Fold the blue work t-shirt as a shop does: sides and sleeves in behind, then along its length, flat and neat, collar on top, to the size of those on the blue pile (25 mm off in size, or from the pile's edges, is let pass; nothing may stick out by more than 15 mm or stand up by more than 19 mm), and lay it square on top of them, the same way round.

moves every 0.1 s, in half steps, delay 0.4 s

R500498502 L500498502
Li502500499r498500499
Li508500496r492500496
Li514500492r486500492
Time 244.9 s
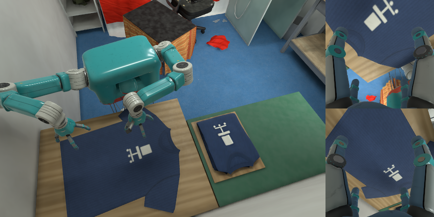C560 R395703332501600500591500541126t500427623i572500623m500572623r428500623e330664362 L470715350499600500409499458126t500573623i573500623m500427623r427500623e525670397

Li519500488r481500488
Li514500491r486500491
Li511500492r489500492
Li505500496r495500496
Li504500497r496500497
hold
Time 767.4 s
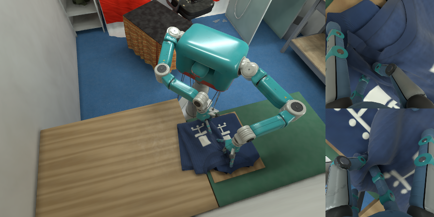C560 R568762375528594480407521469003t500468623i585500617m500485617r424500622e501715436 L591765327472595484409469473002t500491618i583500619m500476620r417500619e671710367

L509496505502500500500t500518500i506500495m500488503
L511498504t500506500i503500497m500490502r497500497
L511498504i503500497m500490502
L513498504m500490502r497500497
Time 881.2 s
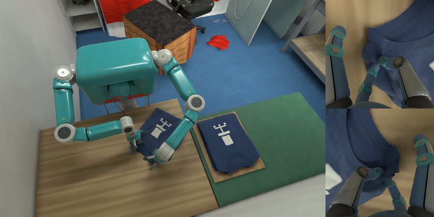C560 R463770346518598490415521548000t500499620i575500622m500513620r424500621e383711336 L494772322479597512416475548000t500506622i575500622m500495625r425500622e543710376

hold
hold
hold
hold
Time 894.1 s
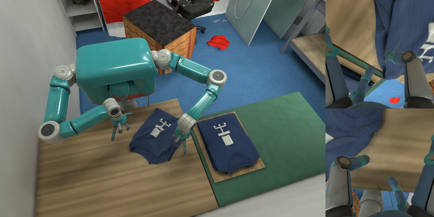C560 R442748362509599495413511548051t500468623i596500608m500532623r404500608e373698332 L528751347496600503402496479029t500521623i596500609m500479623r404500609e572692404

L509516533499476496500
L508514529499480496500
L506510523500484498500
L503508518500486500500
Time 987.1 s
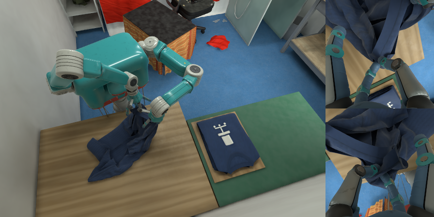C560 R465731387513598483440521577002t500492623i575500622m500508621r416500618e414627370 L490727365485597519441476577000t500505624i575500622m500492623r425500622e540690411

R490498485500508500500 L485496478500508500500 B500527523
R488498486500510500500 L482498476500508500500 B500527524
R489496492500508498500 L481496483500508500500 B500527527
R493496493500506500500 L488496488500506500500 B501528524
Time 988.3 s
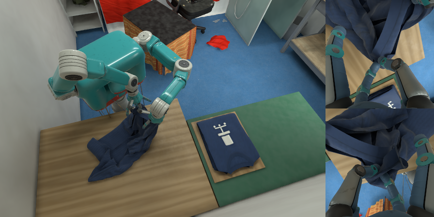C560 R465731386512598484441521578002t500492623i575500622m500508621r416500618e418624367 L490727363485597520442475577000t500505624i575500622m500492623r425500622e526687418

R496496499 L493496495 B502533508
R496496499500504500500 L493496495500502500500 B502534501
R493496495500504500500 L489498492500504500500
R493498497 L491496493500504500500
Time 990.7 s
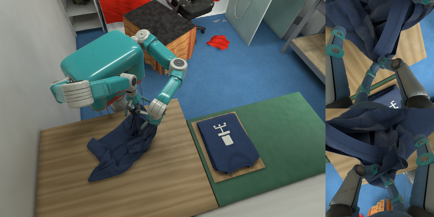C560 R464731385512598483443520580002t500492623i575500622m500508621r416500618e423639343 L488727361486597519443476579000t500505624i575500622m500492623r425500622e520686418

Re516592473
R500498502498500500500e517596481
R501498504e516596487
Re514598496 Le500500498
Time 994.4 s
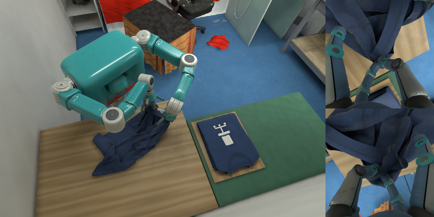C560 R484748399512598483444521580002t500492623i575500622m500508621r416500618e444689344 L510746376486597520444476579000t500505624i575500622m500492623r425500622e537694435

hold
hold
hold
hold
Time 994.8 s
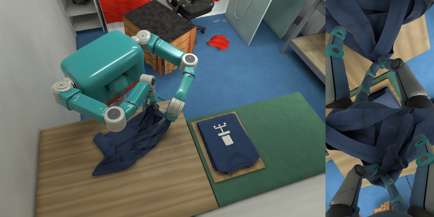C560 R486750400512598483444521580002t500492623i575500622m500508621r416500618e445690346 L511748377486597519444476579000t500505624i575500622m500492623r425500622e538695436

R500500502 L502500502
R503506504 L505506505
R505512507 L507514509500500502500
R509518509 L512520510
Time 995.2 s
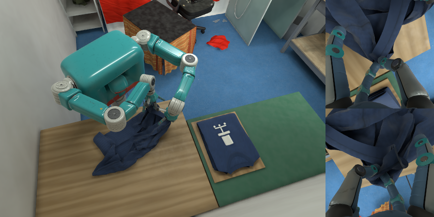C560 R486750400512598483444521580002t500492623i575500622m500508621r416500618e445690346 L511748377486597519444476579000t500505624i575500622m500492623r425500622e538695436

R512524510 L514526512
R512528510 L514532512
R511530508 L514534512
R512532510 L514534512
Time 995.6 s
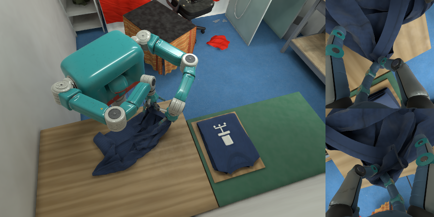C560 R487752400512598483444521580002t500492623i575500622m500508621r416500618e445691347 L512750378486597520444476579000t500505624i575500622m500492623r425500622e538696437

R509532509 L512534510
R509530509 L511534508
R509530509 L509536509
R507532507 L507536509
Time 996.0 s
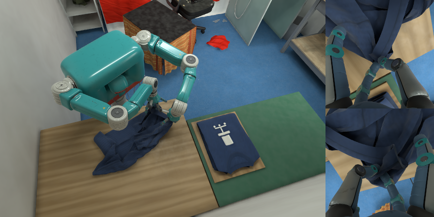C560 R490759402512598483444521580002t500492623i575500622m500508621r416500618e447695350 L515757380486597520444476579000t500505624i575500622m500492623r425500622e539700440

R507528507 L507532507
R505524505 L505526505
R503518504 L503518504
R500508502 L500510502
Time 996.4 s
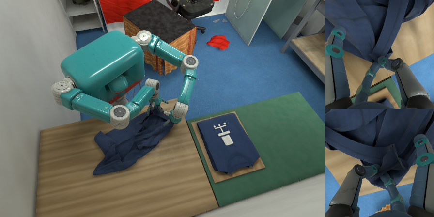C560 R492766404512598483444521580002t500492623i575500622m500508621r416500618e448699353 L518766382486597520444476579000t500505624i575500622m500492623r425500622e540704442

R500502502 L498504502
hold
hold
hold
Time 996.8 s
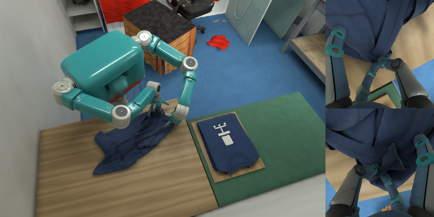C560 R493772405512598483444521580002t500492623i575500622m500508621r416500618e448703355 L520772383486597520444476579000t500505624i575500622m500492623r425500622e540708443

hold
L500496500
R498496502t500526479i502500499m500467470r498500498 L502496498t500473476i503500499m500536464r497500498
R497496505t500507492i511500495m500487489r493500495 L502496498t500492490i511500494m500517485r489500494
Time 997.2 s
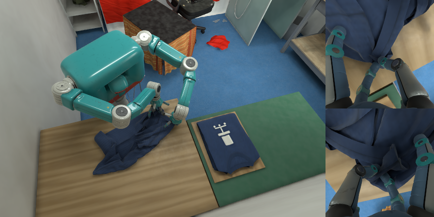C560 R494773405512598483444521580002t500492623i575500622m500508621r416500618e448703356 L520773383486597520444476579000t500505624i575500622m500492623r425500622e540708443

R495498507t500486499i513500493m500512500 L502498498t500514499i513500493m500490498r485500491
R495498507t500480500i514500491m500521502r488500490 L503498495t500521500i515500491m500481500r485500491
R495498507t500479502i509500493m500524504r492500493 L503496495t500523502i513500491m500477503r489500492
R495498507t500488501i509500493m500516503r494500495 L503496495t500513501m500485503r492500494
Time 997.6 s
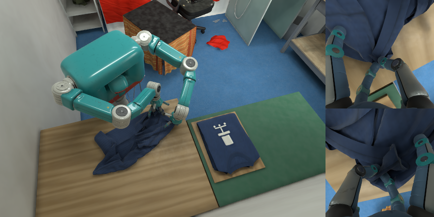C560 R493773405512598483444521580002t500492623i576500621m500508621r416500618e448703356 L520773383486597520444476579000t500505624i576500622m500492623r425500622e540708443

R497498507t500497500m500506501r494500495 Lt500503500m500494501
R497498507t500501500 L502498498t500499500m500499500
R495496505t500504500m500495499r498500498 L503498495m500501500
R495496505t500509498i497500502m500487496r502500502 L503496495
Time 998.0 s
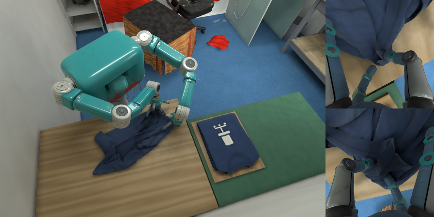C560 R493773406512598483444521580041t500472623i592500612m500526622r408500613e448703356 L521773382486597520444476579037t500526623i594500611m500476623r407500611e539708442

R497498507t500514495i494500505m500480492r505500505 L503496495
R495498507500498498500t500509497m500487496e498514502 L504496497
R495498505t500503500i495500504m500496500r505500504 L504496497
R497498505t500498502i495500504m500503503r505500504 L503498495
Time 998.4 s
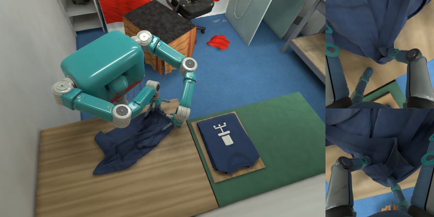C560 R492773407512598483444521580043t500472623i597500608m500528623r404500609e448703357 L522773381486597520444476579041t500527623i595500610m500473623r404500609e539708441

R499496504i495500504m500504503r505500504
R498496502t500499501r503500502
Rt500499501i500500499m500503502r499500499
Ri504500497r497500497
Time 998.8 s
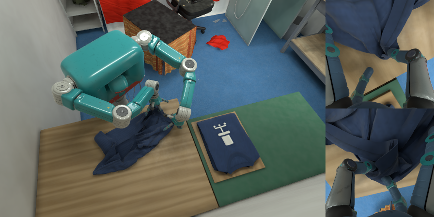C560 R491773408513598483443521580016t500483620i591500613m500512618r409500613e448705357 L523773380486597520444475579040t500527623i595500610m500474623r404500609e538708440

Ri505500496m500502501r494500495
Ri506500495r493500495 L498496502
Ri505500496
Rt500499501m500501501r494500495
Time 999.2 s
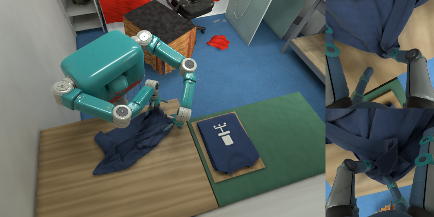C560 R491773409513598483443521580022t500480622i587500616m500516621r414500617e448705357 L523773380486597520444475579040t500527623i595500610m500474623r404500609e538708440

Ri504500496
Ri503500497
R498494502t500501500r497500497e498508500 L500496500
R497488505i503500497e498510498 L502494500
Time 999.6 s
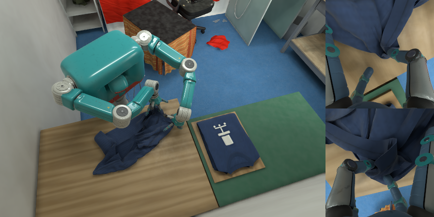C560 R491773409513598483443521580024t500480622i590500614m500518622r410500614e448705357 L523773380486597520444476579040t500527623i595500610m500474623r404500609e538708440

R495480507500500502500r496500497e500502500 L502490500500502498500
R497472507 L504486499
R497466505t500495500i505500496m500506500r495500496 L506482497498500498500
R494460501500502502500t500492500m500510500 L505480495
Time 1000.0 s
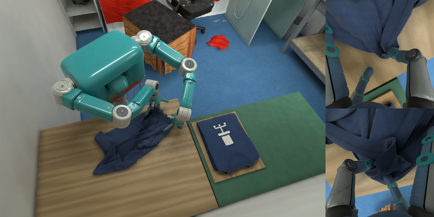C560 R491772409513598483443521580026t500479623i591500613m500519623r409500613e448706357 L523773380486597520444476579040t500527623i595500610m500474623r404500609e538707440

R489456492502502502500i505500496 L507476495498500498500
R483452480505500503500 L509474493497500496500
R475452471507500505500r499500499 L507472491
R469456468507500505500 L507472491498500498500
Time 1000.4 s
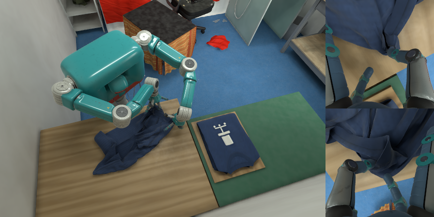C560 R490767410512598483443520580027t500479623i591500613m500520623r406500611e448704357 L524770379487597519444477580040t500527623i595500610m500474623r404500609e538706440

R465464471505500503500 L507474491496500499500
R464468475503500504500 L507474491495500497500
R462470477503500504500 L504474489
R458472478502500502500 L504474489498500498500
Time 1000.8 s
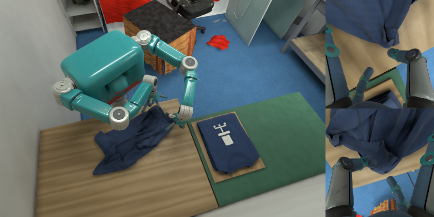C560 R487757406509599486443516581043t500472623i596500609m500528623r404500609e446700350 L526765378488598518444479580040t500527623i595500610m500474623r404500609e538703439

R458474478502500502500 L504474489498500498500
R456476478 L506472489496500499500
R454476479502502502500 L506472487496500499500
R452476477 L506474489497500496500
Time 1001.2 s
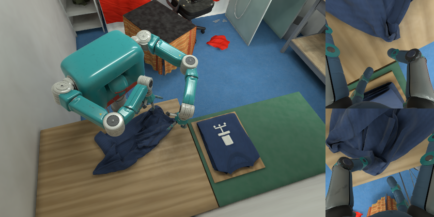C560 R479750400507599490443513581043t500472623i596500609m500529623r404500608e442697341 L528760375490598515444482580040t500527623i595500610m500474623r404500609e539700439

R450480475503500504500 L504474489497500496500
R450482475 L506474487
R450484475502500502500 L506474487498500498500
R448486475502500502500 L504476489496500499500
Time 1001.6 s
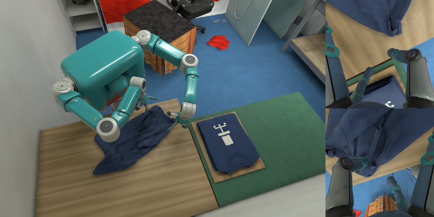C560 R470745395506599491443511581043t500472623i596500609m500529623r404500608e437695333 L529755372491599513443484581040t500527623i595500610m500474623r404500609e538697437

R452490479502500502500 L504478489496500499500
R459492482 L505482491498500498500
R465494485500500502500 L503484493
R472496488500500502500 L501486494500500498500
